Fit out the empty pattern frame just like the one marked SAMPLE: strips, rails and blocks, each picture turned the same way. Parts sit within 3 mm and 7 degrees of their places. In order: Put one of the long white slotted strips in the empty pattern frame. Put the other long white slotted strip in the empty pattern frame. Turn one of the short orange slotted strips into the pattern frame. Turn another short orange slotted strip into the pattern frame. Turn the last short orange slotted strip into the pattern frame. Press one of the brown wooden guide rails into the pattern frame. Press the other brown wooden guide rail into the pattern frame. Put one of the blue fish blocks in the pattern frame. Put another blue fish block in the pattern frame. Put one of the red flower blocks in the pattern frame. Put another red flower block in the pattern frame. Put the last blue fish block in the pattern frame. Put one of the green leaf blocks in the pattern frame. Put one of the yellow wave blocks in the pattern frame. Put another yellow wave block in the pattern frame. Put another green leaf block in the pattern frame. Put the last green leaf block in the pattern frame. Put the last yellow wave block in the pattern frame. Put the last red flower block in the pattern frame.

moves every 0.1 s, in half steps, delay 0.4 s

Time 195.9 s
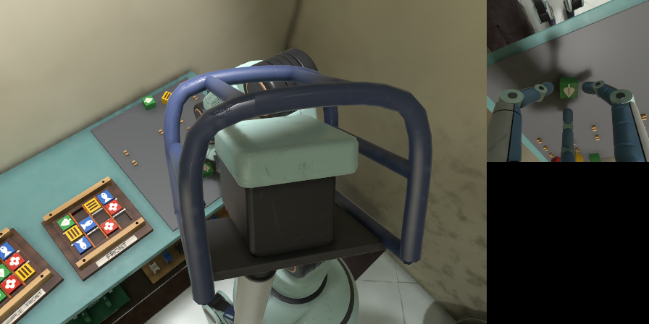C559 R506772404500600500401500515055t500465646i531518646m469518647e530635367

hold
hold
hold
hold
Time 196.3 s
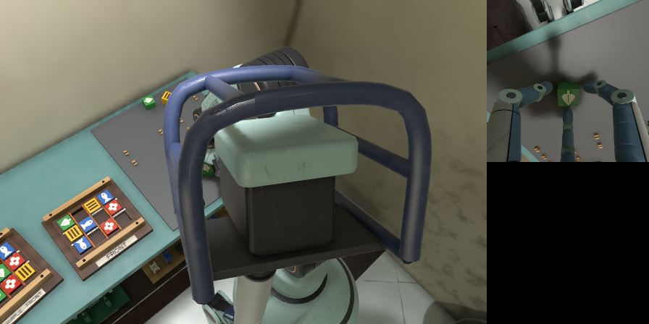C559 R506777404500600500401500516056t500464646i531518646m469518647e528637371

Rt500511500i490494500m511494500
hold
Rt500511500i490495500m510494500
Rt500503499i496498498m504497498
Rt500505497i493495496m507496496
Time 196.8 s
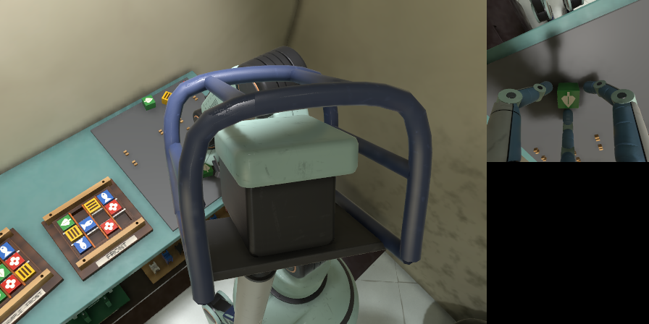C559 R506777404500600500401500516055t500465646i531518646m469518647e528637371

Rm506496496
Rt500505498m505497497
R500496500i494496498m505498498
R500482500
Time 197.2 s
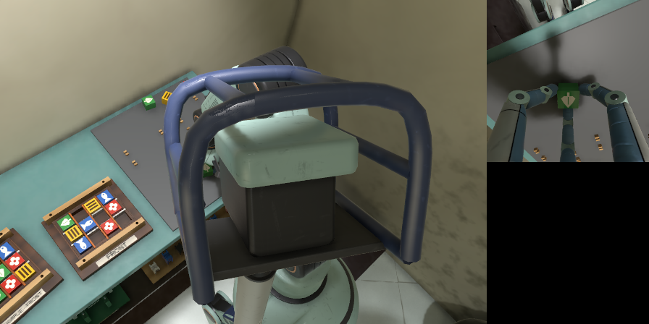C559 R506777404500600500401500516037t500474647i523514647m478513647e528637371

R500464500
R498446496
R493430492
R474436478500496500500
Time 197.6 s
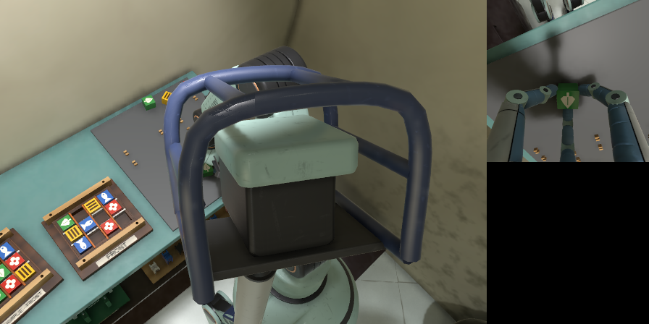C559 R506776404500600500401500516036t500474646i523513646m479512646e529636369

R444460455500492500500t500506498i493494497m506497498
R420482437498488499500t500507498i492494497m507496498
R410494427498486499500t500506498i493494497m505497498
R411500422499486502500i491494497m506496498
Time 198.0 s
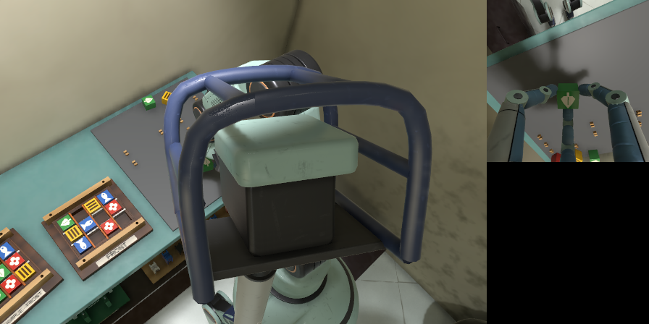C559 R503762402500600500401500515036t500474646i523513646m479512646e534630360

R408502420499486502500t500507497i490493496m507495497
R406502421499486502500
R408502423499486502500i491493496
R408500420499486502500m508496497
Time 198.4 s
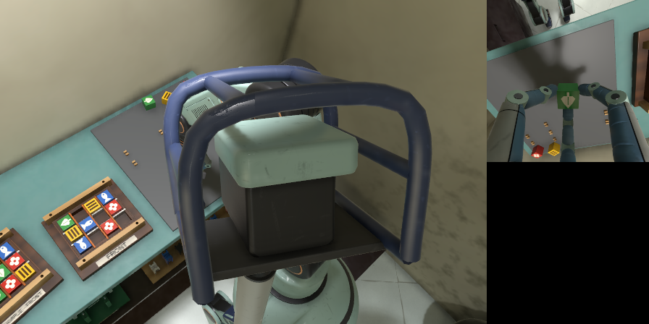C559 R488760390501600500400501506036t500474646i523513646m479512646e529630354

R409500421497486500500
R408502423497486500500
R406502421499486502500
R411506425499486502500
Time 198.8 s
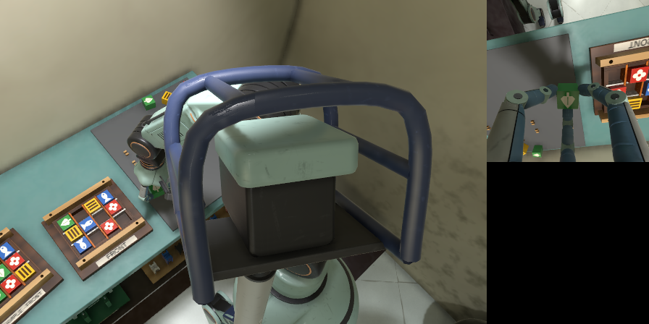C559 R465760371501600501400501495035t500474646i523513646m479512646e519633350

R421514432498488503500
R440526450498490503500
R466538472
R486536489
